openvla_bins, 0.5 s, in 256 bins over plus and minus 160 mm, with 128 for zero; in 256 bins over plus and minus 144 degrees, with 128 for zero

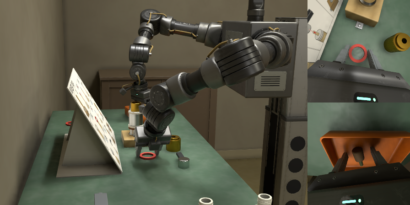R -43 57 1744, 13 94 31, -58 -18 79, 68. L -21 166 1278, -17 64 75, 97 -4 26, 54. Base. Camera 1281, 1 -98 -22

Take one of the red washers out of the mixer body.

128 112 124 128 128 128 167 128 128 128 128 128 128 104 128 128 128
